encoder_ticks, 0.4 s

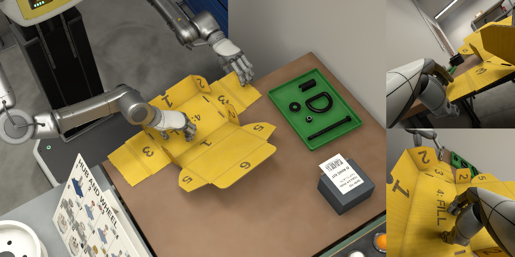R joints 46 18 -79 93 32 -48 26, 519 131 18, 0 1 -100, 42 91 1, 47, tips 13 19 133, 25 81 135, 7 84 135, -11 84 132. L joints -25 18 -1 104 11 -4 12, 456 426 2, 62 -2 -79, -78 -10 -61, 60, tips 12 -13 134, 25 -88 135, 7 -89 135, -11 -89 131. Torso joints 851. Base. Camera 1428 -326 1646, -46 27 -85, 57 82 -5
2573,2256,1151,3110,2417,1507,2342,47,13,19,133,25,81,135,7,84,135,-11,84,132,1761,2254,2035,3236,2174,2001,2182,60,12,-13,134,25,-88,135,7,-89,135,-11,-89,131,851,0,0,2048

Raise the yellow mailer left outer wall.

2567,2253,1147,3099,2411,1509,2342,48,14,19,134,25,82,135,7,83,135,-11,84,132,1749,2276,2040,3304,2173,1947,2204,60,12,-13,134,25,-89,135,7,-89,135,-11,-89,131,850,0,0,2048
